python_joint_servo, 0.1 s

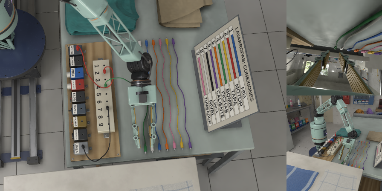R joints 36 62 81 -106 53 -39, 758 -862 47, -3 -94 -34, 100 -3 0, 42. Torso joints 13. Base. Camera 644 -1233 1686, 7 33 -94, 99 -11 4
arm.servo_j([0.636, 1.077, 1.410, -1.845, 0.929, -0.676])
arm.gripper.move(0.042)
torso.move(0.013)
base.move(0.000, 0.000, 0.000)

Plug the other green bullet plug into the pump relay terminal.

arm.servo_j([0.635, 1.099, 1.400, -1.850, 0.939, -0.659])
arm.gripper.move(0.021)
